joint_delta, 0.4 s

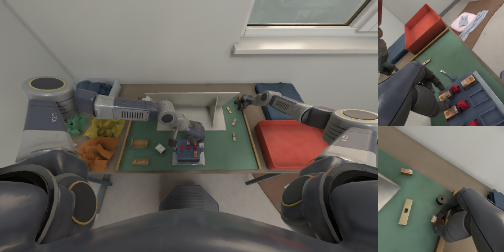R joints 46 76 -116 50 108 -24 -2, 642 -337 828, -1 17 -99, 100 2 0, 2, tips 15 33 124, 16 58 126, 7 43 72, -10 40 63, -21 39 57. L joints 26 85 -114 101 94 -32 -22, 363 -33 907, -1 0 -100, 1 100 0, 9, tips 15 -29 125, 15 -64 126, 6 -43 74, -10 -41 65, -22 -39 59. Torso joints 625. Base. Head 0 58. Camera 104 -1 1471, 53 0 -85, 0 -100 0

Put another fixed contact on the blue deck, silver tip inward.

R581559527627515450434498t500508498i501492498m500500497r500500496l500500497 L571592542592513486593499t500500500i500500500m500500500r500500501l501500501
